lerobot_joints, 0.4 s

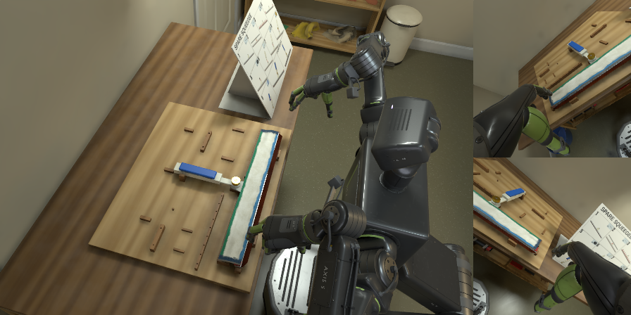R joints 144 70 -79 138 -66 103 -108, 257 -232 132, 0 1 -100, 100 0 0, 96, tips 15 -12 123, 24 106 124, 6 106 125, -10 40 66, -21 39 59. L joints 131 67 -66 135 112 -108 72, 268 230 138, -1 0 -100, -100 1 1, 96, tips 15 12 123, 24 -106 124, 6 -106 125, -10 -40 66, -21 -39 60. Torso joints 198. Base. Camera 289 621 945, 13 -59 -79, -96 -27 4
{"right_j1.pos": 144.4, "right_j2.pos": 70.1, "right_j3.pos": -79.4, "right_j4.pos": 137.9, "right_j5.pos": -65.6, "right_j6.pos": 102.7, "right_j7.pos": -108.4, "right_grip.pos": 100, "right_thumb_x.pos": 14.9, "right_thumb_y.pos": -11.9, "right_thumb_z.pos": 123.0, "right_index_x.pos": 23.9, "right_index_y.pos": 105.6, "right_index_z.pos": 124.4, "right_middle_x.pos": 6.2, "right_middle_y.pos": 106.3, "right_middle_z.pos": 125.4, "right_ring_x.pos": -9.7, "right_ring_y.pos": 39.7, "right_ring_z.pos": 65.9, "right_little_x.pos": -20.9, "right_little_y.pos": 38.6, "right_little_z.pos": 59.2, "left_j1.pos": 130.9, "left_j2.pos": 66.8, "left_j3.pos": -66.3, "left_j4.pos": 135.4, "left_j5.pos": 111.7, "left_j6.pos": -107.6, "left_j7.pos": 71.8, "left_grip.pos": 100, "left_thumb_x.pos": 14.9, "left_thumb_y.pos": 12.1, "left_thumb_z.pos": 123.0, "left_index_x.pos": 23.6, "left_index_y.pos": -106.1, "left_index_z.pos": 124.1, "left_middle_x.pos": 6.4, "left_middle_y.pos": -106.5, "left_middle_z.pos": 125.3, "left_ring_x.pos": -10.0, "left_ring_y.pos": -40.2, "left_ring_z.pos": 66.1, "left_little_x.pos": -21.4, "left_little_y.pos": -39.3, "left_little_z.pos": 59.8, "t1.pos": 198.3, "forward.pos": 0.0, "left.pos": 0.0, "turn_left.pos": 0.0}

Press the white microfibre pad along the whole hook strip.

{"done": true}
